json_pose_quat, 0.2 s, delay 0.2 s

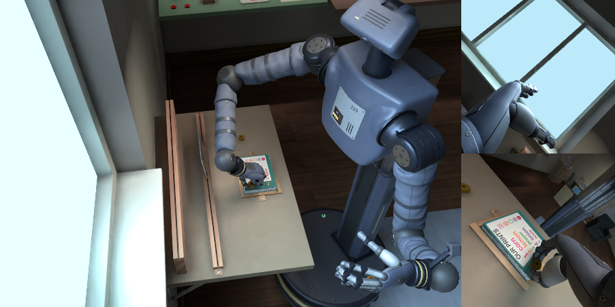R 370 -154 48, 0 2 -100, -100 2 0, 25, tips 15 28 124, 24 67 125, 6 67 125, -10 40 66, -22 40 59. L 392 380 443, 48 -87 13, -83 -50 -26, 96, tips 15 12 123, 21 -106 124, 4 -106 125, -13 -107 122, -28 -104 102. Camera 826 687 1313, -27 -60 -75, -90 43 -2
{"right": {"position": [0.370, -0.154, 0.048], "rotation": [0.007, -0.701, 0.713, 0.007], "gripper": 0.025, "thumb": [0.015, 0.028, 0.124], "index": [0.024, 0.067, 0.125], "middle": [0.006, 0.067, 0.125], "ring": [-0.010, 0.040, 0.066], "little": [-0.022, 0.040, 0.059]}, "left": {"position": [0.392, 0.380, 0.443], "rotation": [0.291, 0.520, -0.407, 0.692], "gripper": 0.096, "thumb": [0.015, 0.012, 0.123], "index": [0.021, -0.106, 0.124], "middle": [0.004, -0.106, 0.125], "ring": [-0.013, -0.107, 0.122], "little": [-0.028, -0.104, 0.102]}}

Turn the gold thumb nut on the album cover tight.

{"right": {"position": [0.369, -0.154, 0.048], "rotation": [0.003, -0.794, 0.608, 0.004], "gripper": 0.006, "thumb": [0.016, 0.036, 0.123], "index": [0.023, 0.064, 0.125], "middle": [0.006, 0.064, 0.125], "ring": [-0.010, 0.040, 0.065], "little": [-0.021, 0.040, 0.059]}}
